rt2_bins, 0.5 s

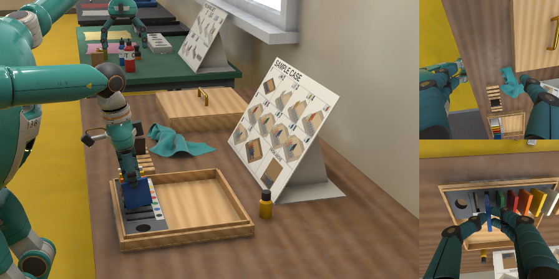R 458 -365 113, 15 9 -98, -23 97 6, 3, tips 0 -11 145, 12 8 146, -12 9 146. L 365 298 277, 1 0 -100, 100 0 1, 110, tips 0 64 146, 12 -63 146, -12 -63 146. Base. Camera 610 -1466 638, 1 93 -36, 100 -1 0

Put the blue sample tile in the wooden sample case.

0 128 123 117 149 132 128 255 128 128 128 128 128 128 128 128 128 128 128 128 128 128 128 32 128 128 128 128 128 128 128 128 128 128 128 128
